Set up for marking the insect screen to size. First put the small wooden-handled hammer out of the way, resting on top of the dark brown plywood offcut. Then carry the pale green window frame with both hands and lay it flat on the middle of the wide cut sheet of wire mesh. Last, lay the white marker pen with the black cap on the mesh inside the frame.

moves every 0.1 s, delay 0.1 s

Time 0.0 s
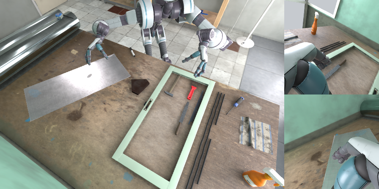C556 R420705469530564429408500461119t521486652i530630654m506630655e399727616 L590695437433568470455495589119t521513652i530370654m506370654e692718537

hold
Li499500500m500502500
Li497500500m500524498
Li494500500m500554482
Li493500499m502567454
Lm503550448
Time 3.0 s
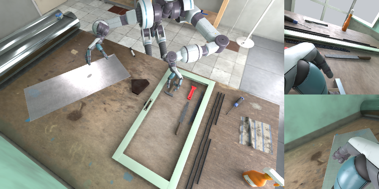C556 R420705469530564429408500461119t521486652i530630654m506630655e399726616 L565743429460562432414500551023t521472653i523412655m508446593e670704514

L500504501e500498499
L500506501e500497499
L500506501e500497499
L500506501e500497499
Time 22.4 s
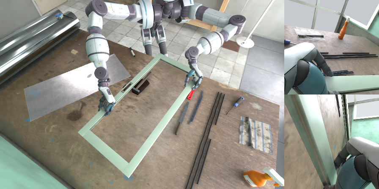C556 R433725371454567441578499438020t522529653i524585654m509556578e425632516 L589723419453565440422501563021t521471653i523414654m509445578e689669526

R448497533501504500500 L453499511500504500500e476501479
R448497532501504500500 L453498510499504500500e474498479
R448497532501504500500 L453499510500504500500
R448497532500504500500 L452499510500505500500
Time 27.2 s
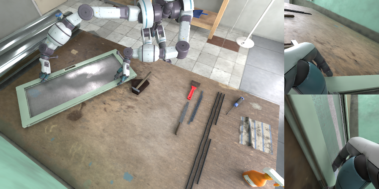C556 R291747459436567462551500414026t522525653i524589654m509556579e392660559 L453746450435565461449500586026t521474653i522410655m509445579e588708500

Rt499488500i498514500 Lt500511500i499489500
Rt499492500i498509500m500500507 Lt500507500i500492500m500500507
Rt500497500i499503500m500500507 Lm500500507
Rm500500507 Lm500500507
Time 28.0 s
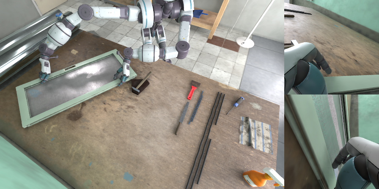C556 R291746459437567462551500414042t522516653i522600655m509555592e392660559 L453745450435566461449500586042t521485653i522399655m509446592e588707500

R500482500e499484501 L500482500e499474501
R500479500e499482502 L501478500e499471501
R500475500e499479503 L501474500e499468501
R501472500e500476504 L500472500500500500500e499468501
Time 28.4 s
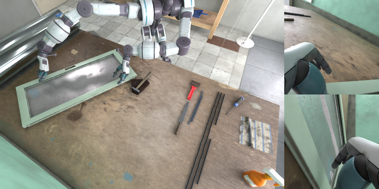C556 R291737459436567462551500414042t522516653i522600655m509555592e392652560 L453736450435565461449501586042t521485653i522399655m509446592e588695500

R501476500e500479503 L500476500e499472501
R500481500e499483502 L500481500e499477502
R500482500e499483502 L500481499e499476502
R499479499499500500500e499482503 L500479499e499474502
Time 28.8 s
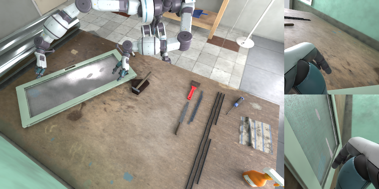C556 R291728459436567462551500414042t522516653i522600655m509555592e392644561 L453727450435565461449501586042t521485653i522399655m509446592e587684501

R500480500e499483502 L500480500e499475502
R501480500e499483502 L501480500e499476502
R501482500e499483502 L500481500e499478503
R500480500e499482503 L500479500e499475503
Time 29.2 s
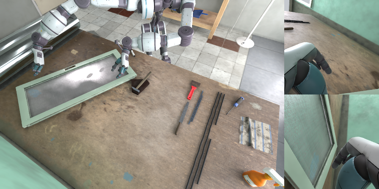C556 R291720459437567461551499414042t522516653i522600655m509555592e391636562 L453719450435565461449501586042t521485653i522399655m509446592e587674501

R499479500e499482503 L500479500499500500500e498473503
R500479500e499482503 L500479500e499474503
R501481500500500499500e499483503 L500480500e499476504
R500479500e498481504 L500478500e498472504
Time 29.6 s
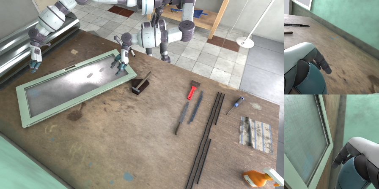C556 R291711459437567461551499414042t522516653i522600655m509555592e391629563 L453710450435565460449502586042t521485653i522399655m509446592e587663503

R499476500e498479504 L500476500e498468505
R500475500e498478505 L501476500e498467506
R500476500e498479506 L501476500e498467507
R500476500e497479506 L500475500e497466507
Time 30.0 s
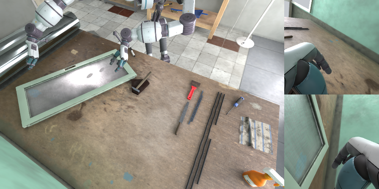C556 R291701459437567461551498414042t522516653i522600655m509555592e390621565 L453700449435565460449502586042t521485653i522399655m509446592e586650505

R500477500e497480506 L500477501e497467508
R500479501e497482507 L500480500e497469509
R500484501e497486507 L500485500501500500500e496472510
R500489500e497490506 L500490501e496477511
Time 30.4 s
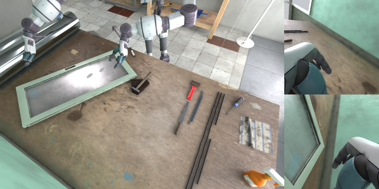C556 R291692459437567461551498414042t522516653i522600655m509555592e389614568 L453691450435565461449501586042t521485653i522399655m509446592e585637509

R500496500501500501500e498495503 L500497501501500500500e497487508
L500502500
R501503500501500500500 L500504500501500500500
L500498499
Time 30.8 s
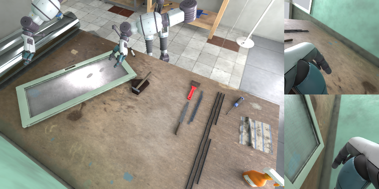C556 R291693459437567462551500414042t522516653i522600655m509555592e388613569 L453692450435565461449500586042t521485653i522399655m509446592e584635511

R500497499
hold
R504500503500499500500 L504498500
R515503507501497499500 L513499497500499500500e514512499
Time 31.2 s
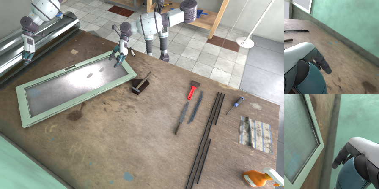C556 R292693460437567462552500415042t522516653i522600655m509555592e388612569 L454691450435565461449500586042t521485653i522399655m509446592e585634511

R529505513502494498500 L526499494500497500500e526526499
R541505519503491498500 L538499492500496500500e536541501
R549507524503490498500t500503500i500497500 L547498490499495500500e542541503
R553509527503488497500t500506500i500494500 L551499489499495501500e543526503
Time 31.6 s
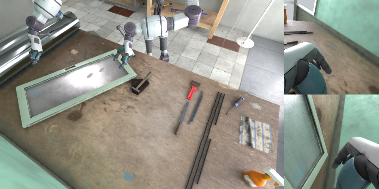C556 R309696467443570457562502422040t522517653i522599655m509555592e388600577 L470691446438566458444500583042t521485653i522399655m509446592e598648511

R555511528503487497500t499509500i500491500 L551499489499495501500e543508502
R555512528503487497500t499506500i500494500 L551499488500495500500e542500502
R556513528503487497500t500506499i500494499m500500499 L552501489500495500500
R556513527503487497500t500499500i500499500m500500501 L553500488500494500500
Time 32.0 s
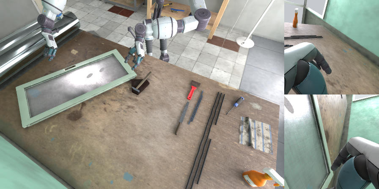C556 R330701477452573451574502432029t521524653i522592654m509555592e389589589 L489691442440565454439500579042t521485653i522399655m509446592e616650512

R556512527503487497500t500501500i500497500 L552500488500494500500
R556512527503487497500t500503500i500497500 L549499489500495500500
R556512527503486497500t501511498i501489498m500500498 L543500491500496500500
R556512527502486497500t500501500i500501500m500499500 L534499493500497499500
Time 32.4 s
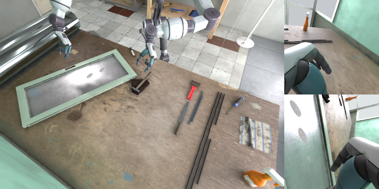C556 R354706488463575445584502446023t521528653i522587654m509555593e391583597 L509691437443565449433500575042t521485653i522399655m509446592e631649514

R556513527502486498500t500500501i500501501m500500501 L523500494501497499500
R556513527501486498500t500507499i500494499m500500499 L511499497
R555513527501486498500t500499500i500501500m500501500
R555513526501486498500t500499500i500501500 L500499500
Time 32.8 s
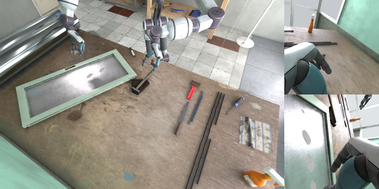C556 R377711499475576440593501463015t522533652i523583654m509554592e392580603 L515691435445566448432500573042t521485653i522399655m509446592e635649515

R556513526501486498500m500500501 L500500500
R557512526500487498500
R556512527500487499500
R556513527499486499500
